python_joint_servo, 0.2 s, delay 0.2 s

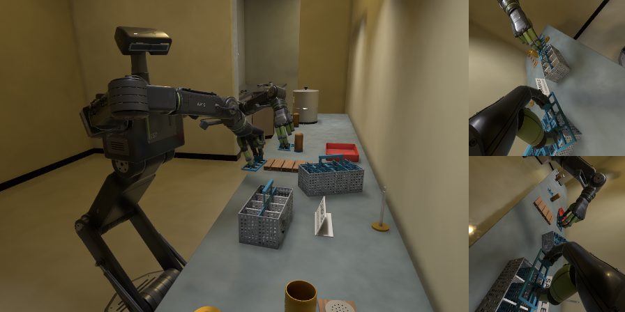R joints 109 27 -107 105 100 -37 -24, 465 35 216, 34 3 -94, -6 100 1, 53, tips 15 12 125, 23 80 126, 6 80 125, -10 43 56, -22 42 51. L joints 40 69 -22 103 97 -77 -56, 468 342 203, 29 8 -95, -29 96 -1, 53, tips 15 -13 124, 23 -81 126, 6 -81 125, -10 -42 56, -22 -42 51. Torso joints 388. Base. Camera 879 -881 530, -45 84 -29, 88 47 -3
right.servo_j([1.905, 0.477, -1.860, 1.827, 1.751, -0.641, -0.427])
right.gripper.move(0.053)
right.move_thumb(0.015, 0.012, 0.125)
right.move_index(0.023, 0.080, 0.126)
right.move_middle(0.006, 0.080, 0.125)
right.move_ring(-0.010, 0.043, 0.056)
right.move_little(-0.022, 0.042, 0.051)
left.servo_j([0.702, 1.199, -0.382, 1.798, 1.700, -1.338, -0.973])
left.gripper.move(0.053)
left.move_thumb(0.015, -0.013, 0.124)
left.move_index(0.023, -0.081, 0.126)
left.move_middle(0.006, -0.081, 0.125)
left.move_ring(-0.010, -0.042, 0.056)
left.move_little(-0.022, -0.042, 0.051)
torso.move(0.388)
base.move(0.000, 0.000, 0.000)

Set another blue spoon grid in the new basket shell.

right.servo_j([1.906, 0.476, -1.860, 1.828, 1.750, -0.640, -0.424])
right.gripper.move(0.039)
right.move_thumb(0.016, 0.034, 0.121)
right.move_index(0.023, 0.069, 0.124)
right.move_middle(0.006, 0.069, 0.123)
right.move_little(-0.021, 0.042, 0.051)
left.servo_j([0.818, 1.071, -0.449, 1.812, 1.671, -1.420, -1.025])
left.gripper.move(0.039)
left.move_thumb(0.016, -0.036, 0.121)
left.move_index(0.023, -0.069, 0.124)
left.move_middle(0.006, -0.070, 0.123)
left.move_little(-0.021, -0.042, 0.051)
